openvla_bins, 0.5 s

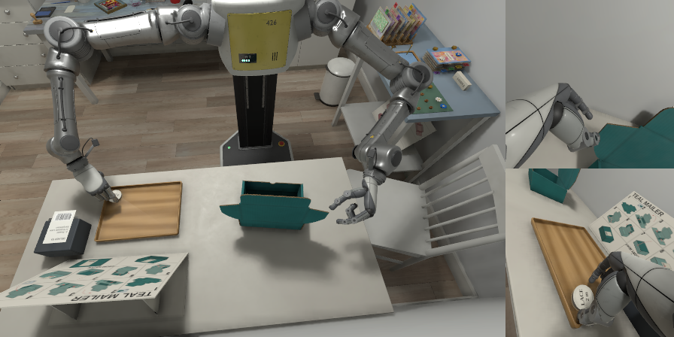R -549 96 923, 3 53 85, 63 64 -43, 37, tips 13 14 134, 16 88 136, 7 47 80, -11 44 71. L 260 137 722, -86 44 26, -28 -83 49, 16, tips 15 -28 135, 17 -74 136, 7 -47 80, -11 -44 71. Base. Camera 873, -1 -52 -86

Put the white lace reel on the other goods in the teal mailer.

128 136 142 128 128 128 86 128 130 128 128 126 128 128 128 128 128 128 128 128 128 128 128 128 128 39 128 128 128 128 128 128 128 128 128 128 128 128 128 128 128
